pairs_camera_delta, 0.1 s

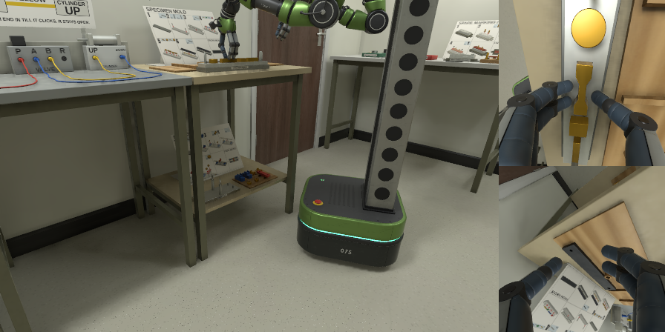R 155 -685 1579, -46 73 50, 17 63 -76, 51, tips 0 -34 146, 12 33 147, -12 33 147. L -88 -464 1269, 4 93 35, -62 -26 74, 23, tips 0 21 145, 12 -20 146, -12 -20 147. Base. Camera 974, 1 -92 -39

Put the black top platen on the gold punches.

R: position x=-35 y=-18 z=-13 rotation rx=+0.7 ry=-1.6 rz=-2.7 grip=+18 thumb thumb_x=+0 thumb_y=-9 thumb_z=+0 index index_x=+0 index_y=+9 index_z=+0 middle middle_x=+0 middle_y=+8 middle_z=+0 | L: position x=-2 y=-43 z=-25 rotation rx=+1.7 ry=-1.5 rz=+5.0 grip=+1 thumb thumb_x=+0 thumb_y=+0 thumb_z=+0 index index_x=+0 index_y=+0 index_z=+0 middle middle_x=+0 middle_y=+0 middle_z=+0 | base forward=+0 left=+0 turn_left=+0.0
